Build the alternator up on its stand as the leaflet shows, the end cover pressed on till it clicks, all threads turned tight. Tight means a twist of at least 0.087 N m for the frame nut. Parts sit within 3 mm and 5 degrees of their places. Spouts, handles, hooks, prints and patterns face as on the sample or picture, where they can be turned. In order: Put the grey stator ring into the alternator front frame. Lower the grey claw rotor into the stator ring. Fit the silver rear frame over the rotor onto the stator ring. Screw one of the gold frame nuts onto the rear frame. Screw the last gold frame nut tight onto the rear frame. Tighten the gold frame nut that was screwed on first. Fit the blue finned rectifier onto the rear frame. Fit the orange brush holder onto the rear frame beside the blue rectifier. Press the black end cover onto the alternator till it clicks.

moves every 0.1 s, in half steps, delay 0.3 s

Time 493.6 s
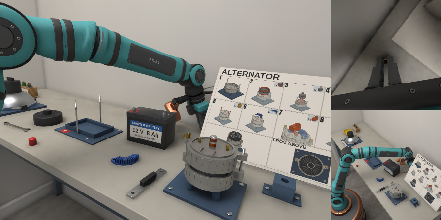C517 R542578447532594511532500405009

R496478501
R489456504
R471432513
R453422521
R436418524
R426418512500502500500
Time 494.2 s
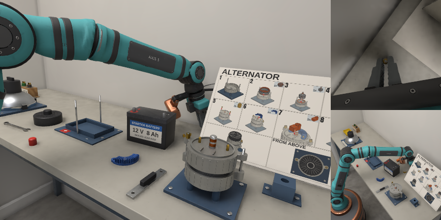C517 R541573447532594511532500405009

R424424475500504500500
R427432435500508500500
R439442398500510500500
R455450379500512500500
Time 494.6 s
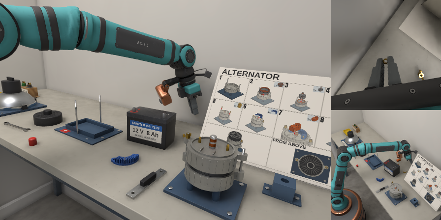C517 R529559449532594511531500405009

R477462369498514500500
R498470365498514502500
R519478363498516502500
R531480363498518502500
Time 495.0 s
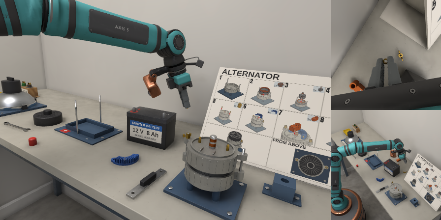C517 R521550430533594509525501403009

R537484365498518502500
R537482365498518502500
R538482363498518500500
R538482363498518500500
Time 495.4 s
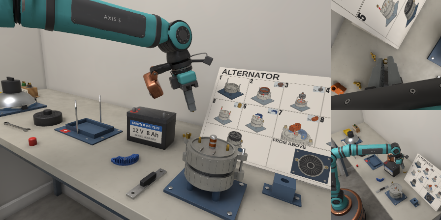C517 R525547407533594505515500401009

R537482365498518500500
R537484365498518502500
R537484365498518502500
R537484365498518502500
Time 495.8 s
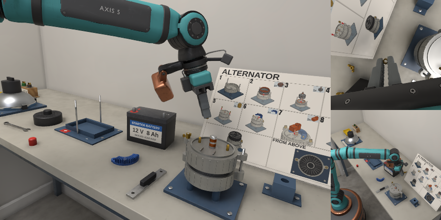C517 R532544383532595501505500400009

R536484371498516500500
R532490382498516500500
R523508415
R512524451498506500500
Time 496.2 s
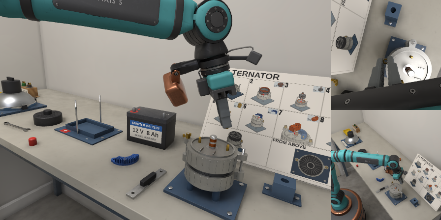C517 R539542359531595497495499400009

R504522480
R499512494
hold
hold
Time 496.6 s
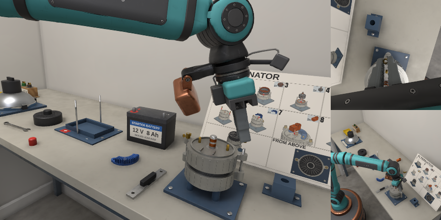C517 R543545348531595495490498401009

hold
R498502502
R498508502
R498514502
R498514500
R496514499
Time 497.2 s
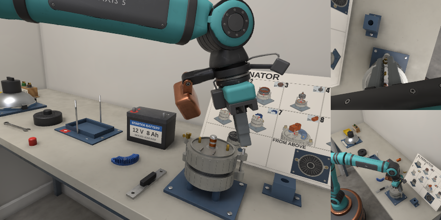C517 R543546348531595495490498401009

R496512499
hold
hold
R498502500498500500510
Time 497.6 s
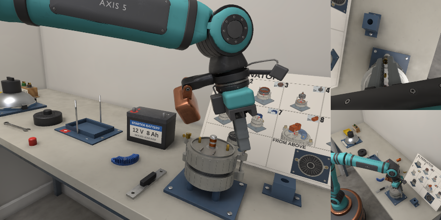C517 R543549348531595495490498401009

R498502500498502502507
R498498502500500502500
R498496502501500506500
R496496499504498513500
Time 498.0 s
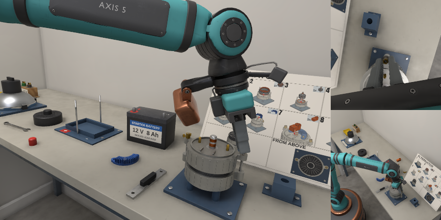C517 R543550348531595494490498401017

R498496500504496521500
R498496500506496530500
R498494500506496534500
R498496500505496536500
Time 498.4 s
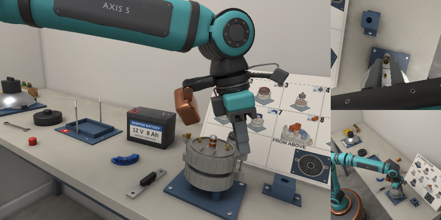C517 R543550348526596495490498401016

R498496500504496529500
R498496500504496521500
hold
hold
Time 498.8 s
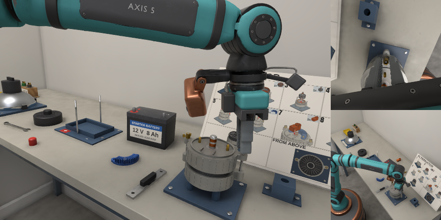C517 R543550348507600499493499400016

hold
hold
R498498502500500500484
hold
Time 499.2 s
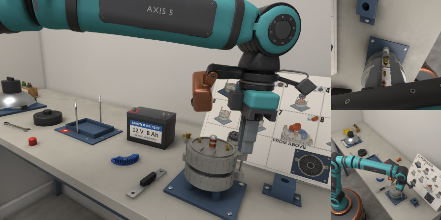C517 R543549348500600500495500400016

hold
hold
R496498499500508500500
R496498499500544500500
R496498499500588500500
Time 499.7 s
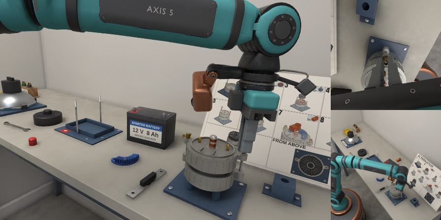C517 R543549348500600500494500400009

R496498499500618500500
R498498502500630500500
R498498502500632500500
R498498502500632498500
